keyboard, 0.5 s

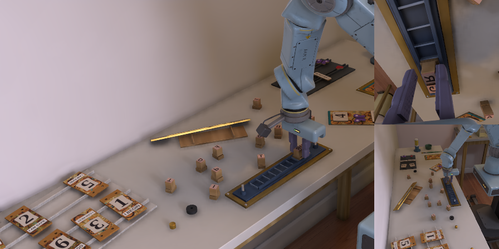R 189 748 1131, 0 100 1, -64 0 77, 27. Camera 788, -5 50 86, 99 11 0

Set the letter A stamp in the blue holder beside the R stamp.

> a1 r24 w7 q3
